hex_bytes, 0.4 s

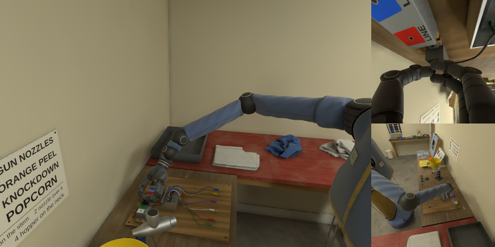R -192 781 1002, -43 67 -61, 82 0 -57, 0, tips 0 -11 158, 15 4 158, -15 4 157. Base. Camera 842, 0 36 93, 100 -1 0

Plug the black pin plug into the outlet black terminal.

77B7ED78D800800800FFF8007AD814800869815800865816800800800
